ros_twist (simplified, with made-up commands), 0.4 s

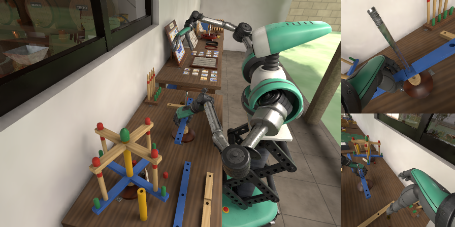R 500 -256 419, -20 36 -91, 79 61 7, 96, tips 15 -12 123, 21 106 124, 4 106 125, -13 107 122, -28 104 102. L 424 98 128, 0 -21 -98, -100 5 -1, 24, tips 14 -26 124, 20 -65 125, 3 -66 125, -13 -65 121, -28 -63 109. Base. Camera 317 978 774, 17 -81 -56, -98 -22 2

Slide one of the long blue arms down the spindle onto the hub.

right_twist: {linear: {x: 0.000, y: 0.000, z: 0.000}, angular: {x: 0.00, y: 0.00, z: 0.00}}
right_gripper: {position: 0.096}
right_thumb: {thumb_x: 0.000, thumb_y: 0.000, thumb_z: 0.000}
right_index: {index_x: 0.000, index_y: 0.000, index_z: 0.000}
right_middle: {middle_x: 0.000, middle_y: 0.000, middle_z: 0.000}
right_ring: {ring_x: 0.000, ring_y: 0.000, ring_z: 0.000}
right_little: {little_x: 0.000, little_y: 0.000, little_z: 0.000}
left_twist: {linear: {x: 0.001, y: -0.001, z: -0.099}, angular: {x: 0.00, y: 0.00, z: 0.00}}
left_gripper: {position: 0.009}
left_thumb: {thumb_x: 0.002, thumb_y: 0.000, thumb_z: 0.000}
left_index: {index_x: 0.001, index_y: -0.003, index_z: 0.001}
left_middle: {middle_x: 0.000, middle_y: 0.000, middle_z: 0.000}
left_ring: {ring_x: 0.000, ring_y: 0.000, ring_z: 0.000}
left_little: {little_x: 0.000, little_y: 0.000, little_z: 0.000}
cmd_vel: {linear: {x: 0.000, y: 0.000}, angular: {z: 0.000}}
